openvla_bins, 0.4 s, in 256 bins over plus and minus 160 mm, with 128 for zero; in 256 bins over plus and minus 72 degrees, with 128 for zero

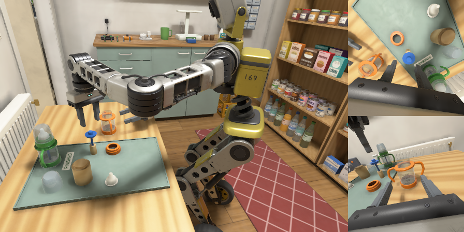R -229 4 977, -89 33 -32, -44 -46 77, 75. L -307 15 769, -5 87 49, -59 37 -72, 48. Base. Camera 1279, 6 -87 -49

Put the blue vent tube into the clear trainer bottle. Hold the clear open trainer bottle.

128 128 128 128 128 128 174 127 135 124 128 128 128 111 128 128 128
